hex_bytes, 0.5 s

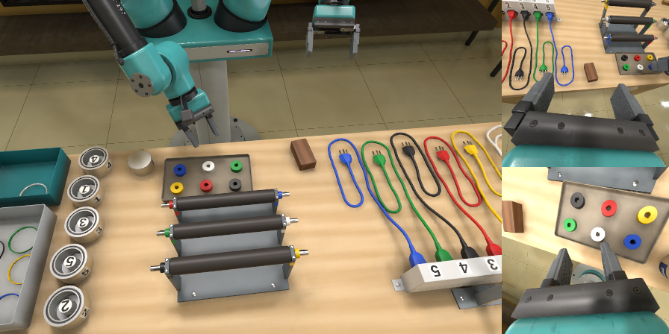R -106 613 513, 38 86 -35, -85 18 -49, 49. L 205 478 672, -6 51 -86, -99 5 9, 94. Camera 714, 1 83 56, 100 -2 0

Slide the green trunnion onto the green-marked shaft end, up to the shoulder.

9A461FB1A4D7774AA47B5800801800800800800000
